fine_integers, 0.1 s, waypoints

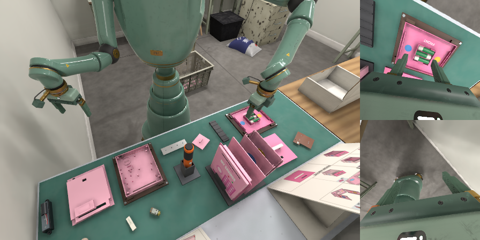R 463 -293 90, 0 0 -100, 0 -100 0, 110. L 324 476 70, 0 0 -100, -70 71 0, 60. Camera 859 218 637, -61 -9 -79, -15 99 1
46272,-29293,9047,31415,0,-3,11000,32394,47607,7041,11873,-29055,1,6033

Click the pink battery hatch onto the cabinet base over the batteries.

46344,-29318,8978,31420,-43,-9,11000,35474,43138,8294,16881,-26479,7,6131
